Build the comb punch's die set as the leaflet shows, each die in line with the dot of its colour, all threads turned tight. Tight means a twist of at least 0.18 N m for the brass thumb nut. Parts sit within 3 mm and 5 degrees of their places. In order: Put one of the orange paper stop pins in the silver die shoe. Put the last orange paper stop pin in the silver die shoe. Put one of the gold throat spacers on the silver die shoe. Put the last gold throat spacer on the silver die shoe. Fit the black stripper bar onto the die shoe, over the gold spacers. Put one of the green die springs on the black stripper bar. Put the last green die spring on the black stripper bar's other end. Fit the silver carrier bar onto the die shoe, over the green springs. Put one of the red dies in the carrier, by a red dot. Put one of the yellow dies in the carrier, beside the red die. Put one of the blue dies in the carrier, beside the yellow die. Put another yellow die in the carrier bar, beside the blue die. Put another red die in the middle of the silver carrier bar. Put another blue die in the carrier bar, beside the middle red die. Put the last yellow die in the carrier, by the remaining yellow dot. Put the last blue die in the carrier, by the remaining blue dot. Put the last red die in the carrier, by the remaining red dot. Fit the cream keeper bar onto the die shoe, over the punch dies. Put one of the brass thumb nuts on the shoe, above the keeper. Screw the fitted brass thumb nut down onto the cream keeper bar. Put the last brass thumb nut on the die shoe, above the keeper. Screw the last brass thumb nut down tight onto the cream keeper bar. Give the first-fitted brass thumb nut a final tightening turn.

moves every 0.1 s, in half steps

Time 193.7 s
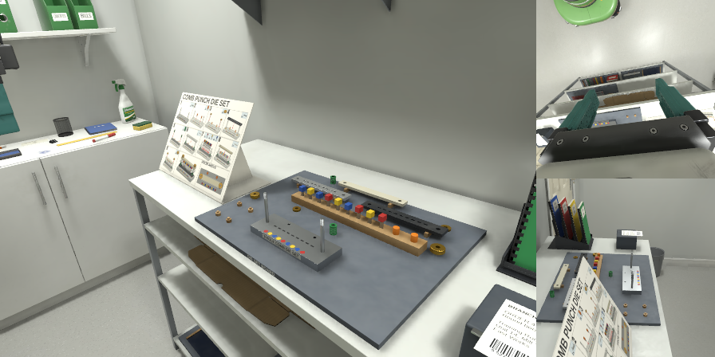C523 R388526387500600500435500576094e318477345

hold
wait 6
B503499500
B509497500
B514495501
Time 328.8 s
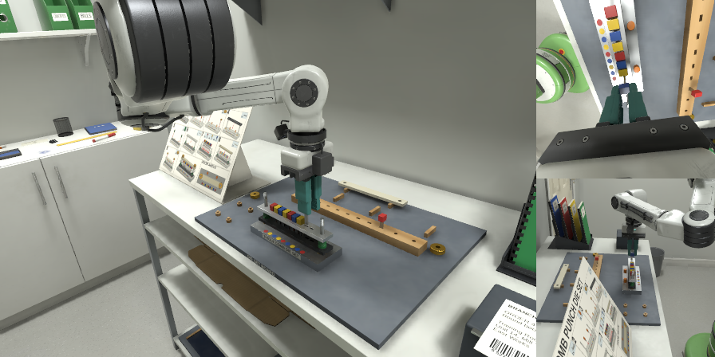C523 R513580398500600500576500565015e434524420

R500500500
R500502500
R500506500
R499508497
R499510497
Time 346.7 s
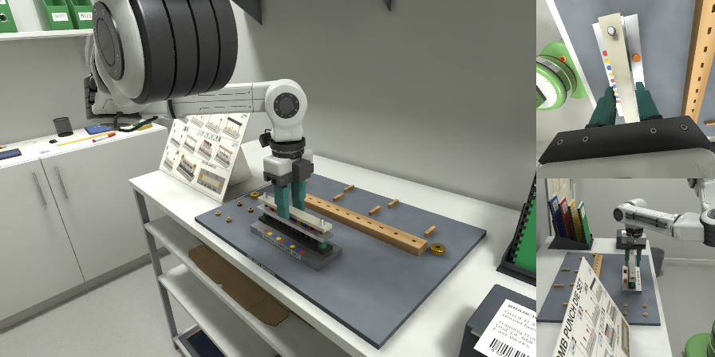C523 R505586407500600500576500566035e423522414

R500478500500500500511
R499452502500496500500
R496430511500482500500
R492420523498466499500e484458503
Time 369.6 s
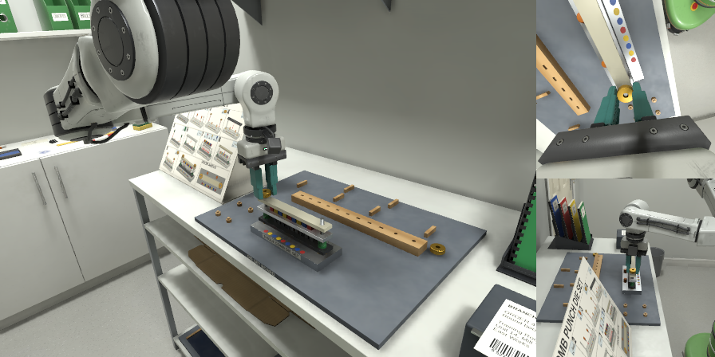C523 R491582423500600500408500460025e411523404

R499498502502614501500e498466512
R499498502502614501500
R499498502500614500500
R501498503500614500500
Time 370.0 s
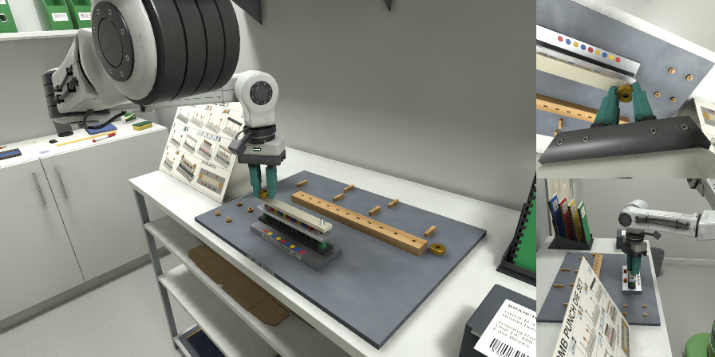C523 R491582423500600500409500542025e411517406

R501498503500614500500
R501498503501612498500
R501498503501612498500e503464510
R502498501500614500500
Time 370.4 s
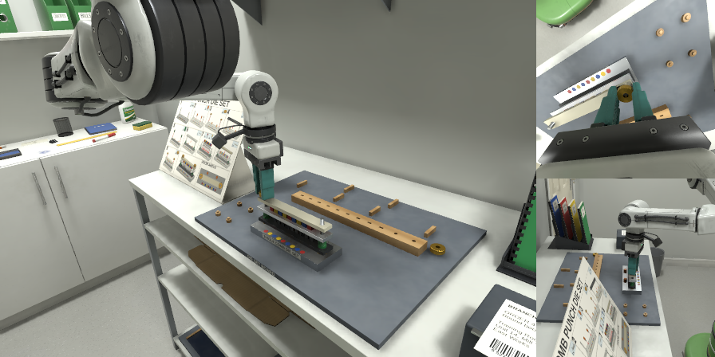C523 R491582423500600500470500595025e411510408

R502498501500614500500
R502498501500614500500
R502498501500614500500e507470509
R502498501500612500500
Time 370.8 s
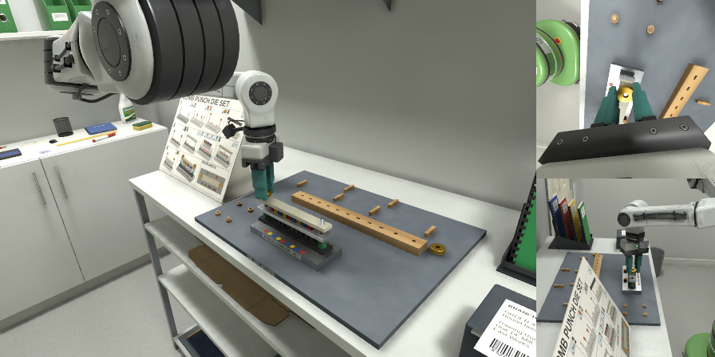C523 R491583424500600500551500586025e412504410

R503498499500612500500
R503498499500612500500
R501498498500614500500e503488503
R501498498500614500500e499510497
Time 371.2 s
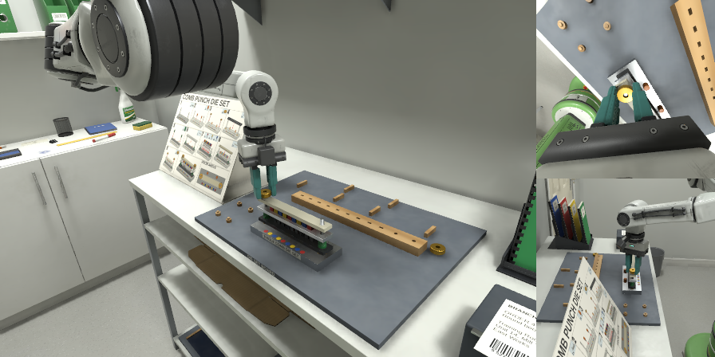C523 R491583424500600500598500519025e413500411

R501498498500612500500e493514495
R501498498500612500512
R501498498500612500500
R501498498500604500500e500496500
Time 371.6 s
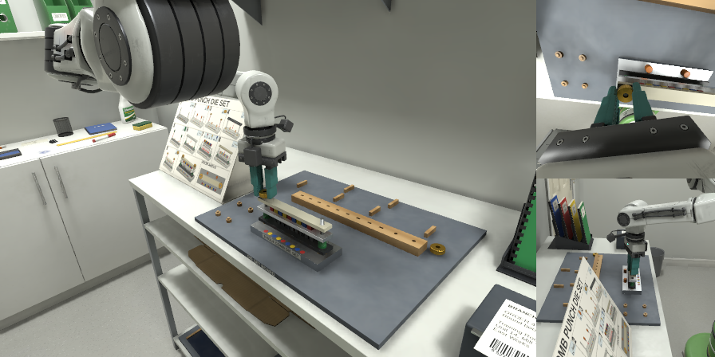C523 R491583424500600500580500440025e413500411

R498498499500566500500
R498498499500524500500
hold
hold
hold
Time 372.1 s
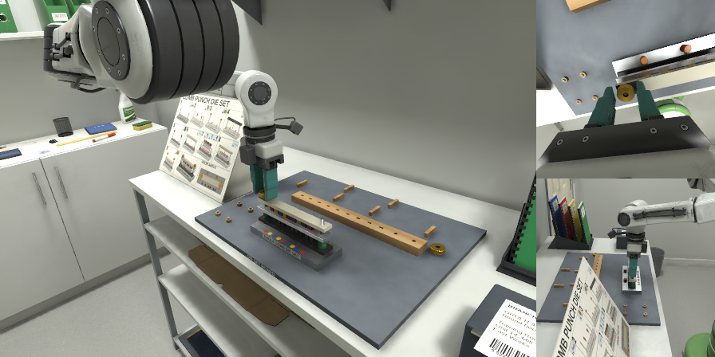C523 R491582424500600500559500419037e413500411

hold
R500500500500458500500
R500500500500414500500
R500500500500396500500
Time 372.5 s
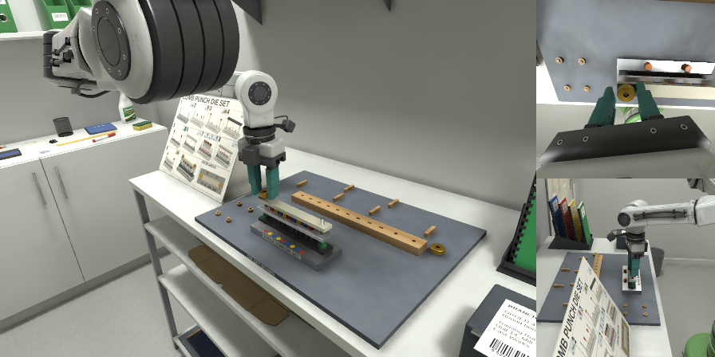C523 R491582424500600500586500449037e412503410

R500500500500396500500
R500500500500396500500
R501498498500394500500e498520495
R501498498500394500500
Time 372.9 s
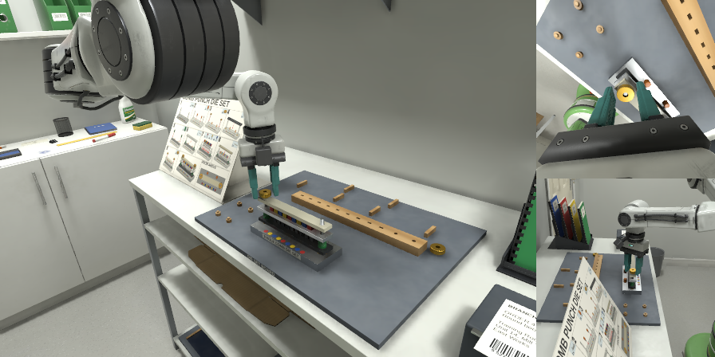C523 R491582423500600500597500525037e411508409

R500500500500396500500
R500500500500396500500
R500500500500396500500
R500500500500396500500
